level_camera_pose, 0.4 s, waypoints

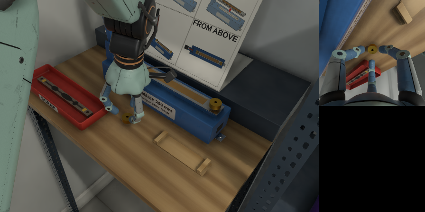R -59 477 473, -7 100 5, -47 1 -88, 39, tips 0 -27 146, 24 14 146, -24 14 147. Base. Camera 517, 3 70 72, 100 -4 0
R485619368493600505453501412039t500500500i500500500m500500500 B500500500

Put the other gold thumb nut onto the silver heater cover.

R485625368493600505453501412039
